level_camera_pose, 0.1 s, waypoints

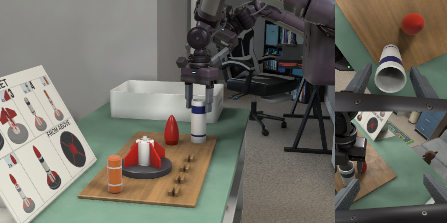R 110 196 1615, -73 52 -44, -64 -32 70, 110. L 95 339 1455, 0 100 0, -71 0 70, 66. Camera 459, 0 24 97, 100 0 0
R527549654427552456436468570110 L524585614500600500429500570066

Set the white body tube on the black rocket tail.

R527549654427552456435468569110 L524586614500600500429500570066
